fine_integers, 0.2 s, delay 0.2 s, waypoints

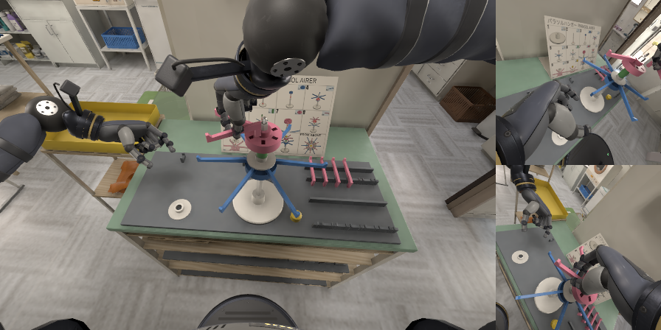R 425 26 369, 3 -1 -100, 90 44 2, 3, tips 16 37 124, 24 56 125, 5 54 125, -10 43 56, -22 42 51. L 466 219 248, -50 -67 -55, -86 45 22, 39, tips 15 -10 124, 15 -84 125, 7 -43 74, -10 -40 66, -22 -39 59. Base. Head 0 51. Camera 127 1 628, 63 0 -78, 0 -100 0
42524,2577,36917,16446,26420,56,306,1576,3664,12447,2389,5557,12522,509,5382,12542,-978,4291,5560,-2181,4186,5098,46642,21949,24834,12332,-17922,3865,3878,1537,-975,12434,1542,-8365,12529,654,-4341,7411,-972,-4031,6589,-2160,-3927,5943,0,0,0,-7,8886

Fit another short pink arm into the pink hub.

43410,3460,36171,15510,26856,172,0,1716,5163,11953,2226,4916,12295,502,4541,12138,-994,4273,5571,-2131,4143,5139,46677,21908,24899,12389,-17970,3958,3891,1540,-1049,12442,1545,-8386,12529,652,-4312,7323,-957,-4096,6590,-2137,-3932,5859,3,1,-2,-41,8888
